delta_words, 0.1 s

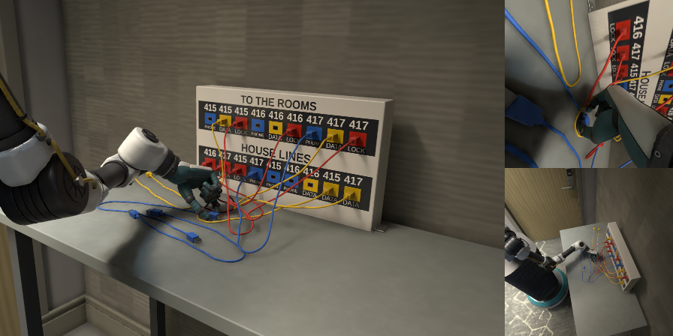R -87 355 911, 56 76 -31, 49 0 87, 15, tips 15 26 124, 15 68 126, 6 44 74, -10 40 66, -21 39 60. Base. Camera 1219, 1 26 97, 100 -3 0

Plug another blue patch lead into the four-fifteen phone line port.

R right 0 close 7t500504500i500494500m500500500r500500500l500500500 B500500500
